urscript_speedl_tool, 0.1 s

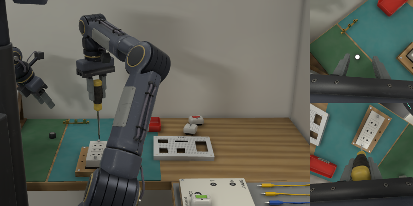R -181 515 1439, 1 100 1, -83 2 -56, 29. L -372 582 1552, 39 84 38, 70 0 -71, 50. Base. Camera 726, 0 35 94, 100 0 0

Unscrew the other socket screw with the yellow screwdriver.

speedl(in_tool([-0.001, 0.000, 0.000, -0.02, 0.09, 2.13]), a=5) # right
rq_move(255) # right
speedl(in_tool([0.000, 0.000, 0.000, 0.00, 0.00, 0.00]), a=5) # left
rq_move(138) # left
set_base([0.000, 0.000, 0.00])
